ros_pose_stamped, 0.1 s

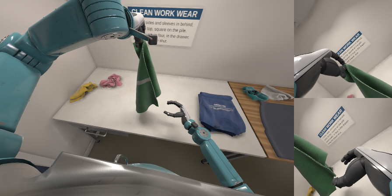R 455 -52 1042, 22 97 -9, 98 -22 1, 60, tips 15 9 124, 21 84 125, 4 85 126. L 497 111 1381, 50 0 -87, -87 0 -50, 0, tips 16 -58 118, 22 -68 124, 5 -37 120. Base. Head 10 50. Camera 99 13 1536, 63 11 -77, 18 -98 0
right_pose: {position: {x: 0.4553, y: -0.0517, z: 1.0422}, orientation: {x: -0.575, y: -0.462, z: -0.528, w: 0.420}}
right_gripper: {position: 0.0600}
right_thumb: {thumb_x: 0.0152, thumb_y: 0.0093, thumb_z: 0.1242}
right_index: {index_x: 0.0211, index_y: 0.0838, index_z: 0.1252}
right_middle: {middle_x: 0.0044, middle_y: 0.0849, middle_z: 0.1256}
left_pose: {position: {x: 0.4969, y: 0.1112, z: 1.3806}, orientation: {x: -0.683, y: 0.683, z: -0.182, w: 0.182}}
left_gripper: {position: 0.0000}
left_thumb: {thumb_x: 0.0161, thumb_y: -0.0584, thumb_z: 0.1183}
left_index: {index_x: 0.0217, index_y: -0.0680, index_z: 0.1243}
left_middle: {middle_x: 0.0053, middle_y: -0.0366, middle_z: 0.1196}
base: {forward: 0.0000, left: 0.0000, turn_left: 0.000}
head: {pan: 0.176, tilt: 0.873}

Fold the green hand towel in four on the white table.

right_pose: {position: {x: 0.4604, y: -0.0310, z: 1.0406}, orientation: {x: -0.576, y: -0.462, z: -0.528, w: 0.420}}
right_gripper: {position: 0.0603}
right_thumb: {thumb_x: 0.0154, thumb_y: 0.0090, thumb_z: 0.1243}
right_index: {index_x: 0.0211, index_y: 0.0840, index_z: 0.1252}
right_middle: {middle_x: 0.0044, middle_y: 0.0847, middle_z: 0.1255}
left_pose: {position: {x: 0.4969, y: 0.1114, z: 1.3807}, orientation: {x: -0.683, y: 0.683, z: -0.182, w: 0.182}}
left_thumb: {thumb_x: 0.0199, thumb_y: -0.0762, thumb_z: 0.1066}
left_index: {index_x: 0.0207, index_y: -0.0493, index_z: 0.1181}
left_middle: {middle_x: 0.0056, middle_y: -0.0354, middle_z: 0.1189}
